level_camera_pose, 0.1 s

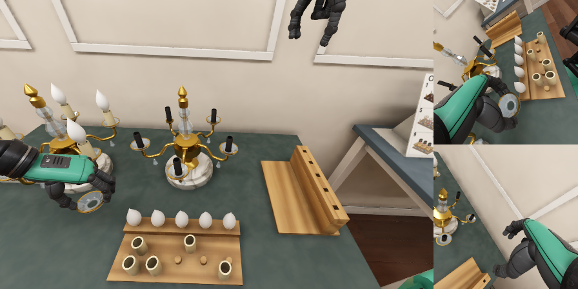R 206 55 445, 0 100 1, -44 -1 90, 66, tips 15 6 124, 24 87 125, 6 87 125, -10 40 66, -21 39 59. L -278 368 223, 0 100 -1, -91 -1 -41, 51, tips 15 -13 124, 24 -78 125, 6 -79 125, -10 -41 57, -21 -40 52. Base. Head -14 32. Camera 520, 2 65 76, 100 -4 0
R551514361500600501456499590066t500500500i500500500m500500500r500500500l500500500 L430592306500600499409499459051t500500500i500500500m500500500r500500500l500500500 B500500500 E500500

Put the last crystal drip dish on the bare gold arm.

L434583317500600499426499433036t501488499i499507499m500504499r499499499
